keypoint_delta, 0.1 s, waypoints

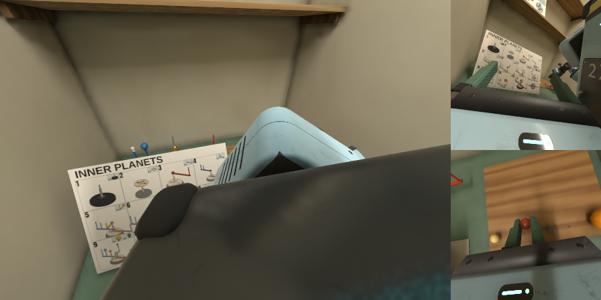R 213 428 534, -19 76 62, 95 -2 32, 19. L -183 371 -52, 2 -29 96, 98 -17 -7, 110. Base. Head -80 37. Camera 552, 0 59 80, 100 0 0

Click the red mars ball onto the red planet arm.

R463448541517499508482500495 L500500500500501501500500500 B500500500 E501500
